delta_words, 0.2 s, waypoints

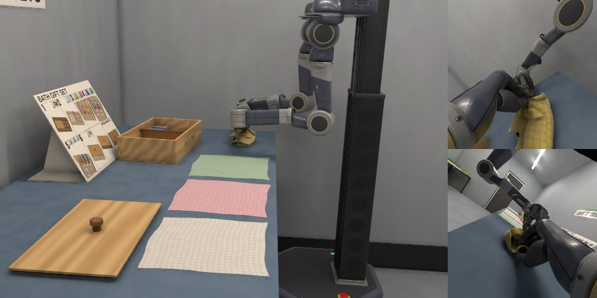R 101 450 1969, -6 75 -66, -7 -67 -74, 21, tips 15 29 124, 21 65 125, 4 64 125, -12 65 121, -27 67 109. L 98 411 1924, 6 74 66, -7 67 -74, 0, tips 14 -39 125, 21 -51 126, 3 -49 124, -12 -47 122, -28 -49 109. Base. Camera 475, 0 26 97, 100 -2 0

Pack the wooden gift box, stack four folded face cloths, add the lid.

R up 2 close 1t500501500i500500500m500500499r500500500l500500500 L right 0t505462480i497523489m502506496r500500500l500501500 B500500500
